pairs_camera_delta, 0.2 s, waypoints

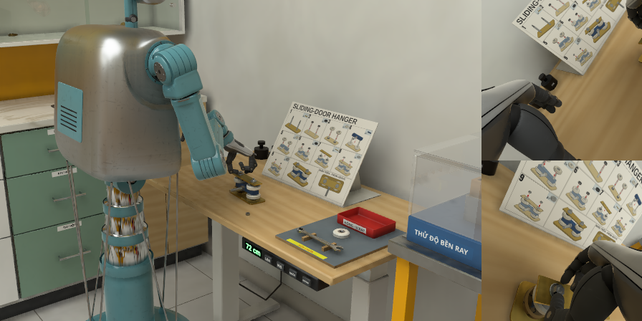R 3 51 2075, -1 95 31, 99 -4 14, 9, tips 17 30 107, 18 64 108, 6 43 74. L -160 -87 2255, 0 95 31, -96 9 -27, 96, tips 15 12 123, 21 -106 124, 4 -106 125. Base. Camera 749, 0 -95 -31

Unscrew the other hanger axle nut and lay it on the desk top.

R: position x=-2 y=-1 z=-1 rotation rx=-0.5 ry=+9.3 rz=+2.4 thumb thumb_x=+0 thumb_y=+0 thumb_z=+0 index index_x=+0 index_y=-1 index_z=+0 middle middle_x=+0 middle_y=+0 middle_z=+0 | L: position x=+0 y=+0 z=+0 | base forward=+0 left=+0 turn_left=+0.0
